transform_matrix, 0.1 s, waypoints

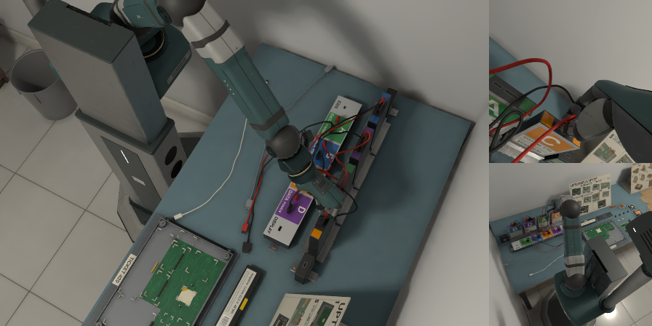R -112 -629 175, -12 -7 -99, -15 -98 9, 0, tips 12 40 124, 18 56 125, 7 45 63. Base. Camera -589 -782 1431, 35 28 -89, 49 -87 -7
matrix: 0.981 -0.149 -0.123 -0.112 -0.159 -0.985 -0.072 -0.629 -0.111 0.090 -0.990 0.175; gripper: 0.000; thumb: 0.012 0.040 0.124; index: 0.018 0.056 0.125; middle: 0.007 0.045 0.063
base: 0.000 0.000 0.000

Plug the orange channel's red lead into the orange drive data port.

matrix: 0.981 -0.152 -0.122 -0.113 -0.161 -0.985 -0.066 -0.628 -0.110 0.084 -0.990 0.176; thumb: 0.016 0.054 0.119; index: 0.019 0.041 0.120
base: 0.001 0.000 0.000
